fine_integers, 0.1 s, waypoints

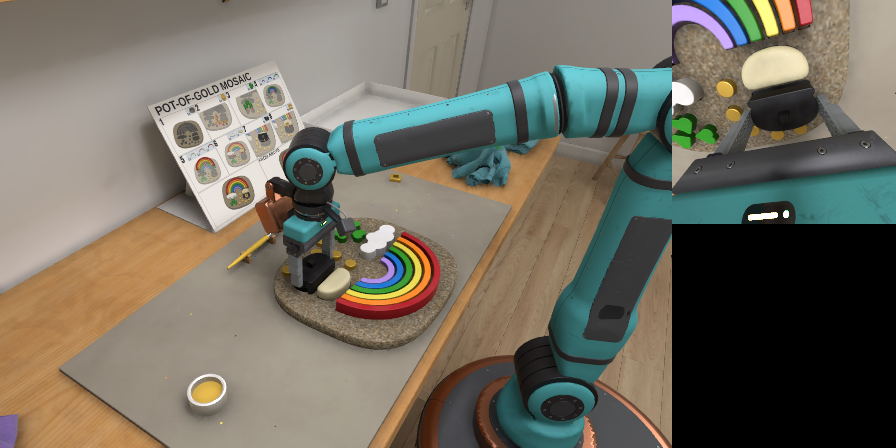R 434 340 60, 0 0 -100, -27 96 0, 87. Camera -124 783 645, 61 -55 -57, -65 -76 2
43446,33981,6047,-4264,31112,3,8708

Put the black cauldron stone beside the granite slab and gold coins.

43327,34018,5486,-4262,31114,4,7715
